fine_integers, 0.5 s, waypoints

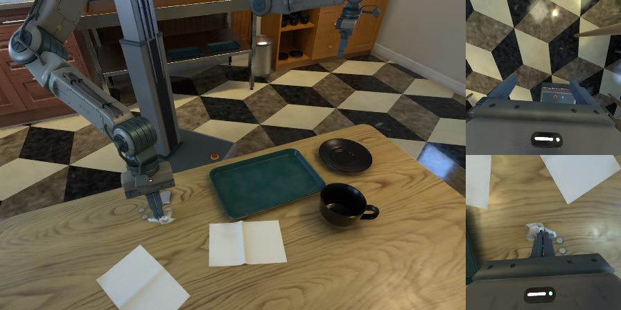R 438 -683 771, 16 -17 -97, -71 -71 0, 2. L 724 239 895, 0 0 -100, 0 -100 0, 110. Camera 789 -983 1330, -32 68 -67, 91 41 -2
43764,-68337,77138,28013,-11581,3288,158,72363,23869,89499,-31396,1,28,11000

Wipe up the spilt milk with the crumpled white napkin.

40772,-69288,77130,28032,-11591,3269,58,72372,23897,89477,-31401,-5,22,11000
